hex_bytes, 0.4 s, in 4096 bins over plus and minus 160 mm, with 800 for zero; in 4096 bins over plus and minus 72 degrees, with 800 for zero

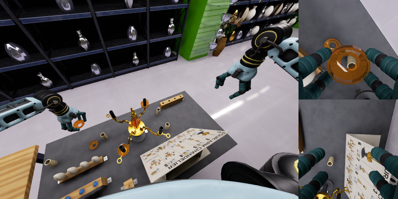R 365 334 339, 0 100 0, 50 0 -87, 58, tips 18 -37 131, 19 37 131, -19 37 131, -19 -37 131. L -405 532 262, 1 100 0, 24 0 97, 42, tips 18 30 131, 19 -29 131, -19 -29 131, -19 29 131. Base. Head -10 50. Camera 734, 0 77 64, 100 0 0

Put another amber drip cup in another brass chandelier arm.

8008008008008008007A2800800800800800800800800800800800800461A0E599800800800C14800800800800800800800800800800800800800800800800800
